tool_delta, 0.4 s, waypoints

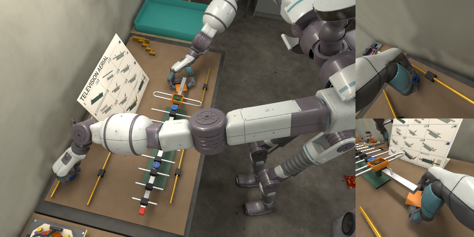R 69 1102 1018, 8 85 -52, -99 0 -15, 36, tips 22 19 141, 23 97 143, 8 54 93. L -383 1089 503, -1 100 0, 68 0 73, 9, tips 20 -36 153, 24 -77 155, 9 -54 83. Base. Camera 1119, 4 80 59, 100 -5 0

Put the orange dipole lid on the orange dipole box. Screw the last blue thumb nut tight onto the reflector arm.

R497500505499499500495t502504493i502496493m500500500 L501499500500500499491t502489497i502511497m500499496 B500500500
